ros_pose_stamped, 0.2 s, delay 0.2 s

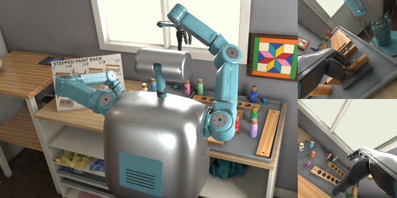R 509 41 435, 0 0 -100, 100 0 0, 96, tips 15 -12 123, 23 106 124, 6 106 125. L 424 349 49, -1 0 -100, 0 100 0, 10, tips 15 -34 125, 24 -59 126, 7 -58 126. Base. Camera -887 -479 1082, 75 40 -53, 41 -91 -10
right_pose: {position: {x: 0.5089, y: 0.0413, z: 0.4349}, orientation: {x: -0.707, y: -0.707, z: 0.000, w: 0.001}}
right_gripper: {position: 0.0960}
right_thumb: {thumb_x: 0.0151, thumb_y: -0.0120, thumb_z: 0.1231}
right_index: {index_x: 0.0233, index_y: 0.1055, index_z: 0.1243}
right_middle: {middle_x: 0.0062, middle_y: 0.1063, middle_z: 0.1253}
left_pose: {position: {x: 0.4241, y: 0.3489, z: 0.0491}, orientation: {x: -0.001, y: -1.000, z: 0.000, w: 0.003}}
left_gripper: {position: 0.0097}
left_thumb: {thumb_x: 0.0153, thumb_y: -0.0340, thumb_z: 0.1249}
left_index: {index_x: 0.0238, index_y: -0.0588, index_z: 0.1255}
left_middle: {middle_x: 0.0066, middle_y: -0.0584, middle_z: 0.1260}
base: {forward: 0.0000, left: 0.0000, turn_left: 0.000}

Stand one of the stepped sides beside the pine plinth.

right_thumb: {thumb_x: 0.0150, thumb_y: -0.0120, thumb_z: 0.1231}
right_index: {index_x: 0.0233, index_y: 0.1056, index_z: 0.1243}
right_middle: {middle_x: 0.0055, middle_y: 0.1063, middle_z: 0.1253}
left_pose: {position: {x: 0.4241, y: 0.3487, z: 0.0539}, orientation: {x: -0.001, y: -1.000, z: 0.000, w: 0.003}}
left_gripper: {position: 0.0000}
left_thumb: {thumb_x: 0.0158, thumb_y: -0.0443, thumb_z: 0.1213}
left_index: {index_x: 0.0231, index_y: -0.0549, index_z: 0.1239}
left_middle: {middle_x: 0.0058, middle_y: -0.0532, middle_z: 0.1230}
base: {forward: 0.0000, left: -0.0002, turn_left: 0.000}
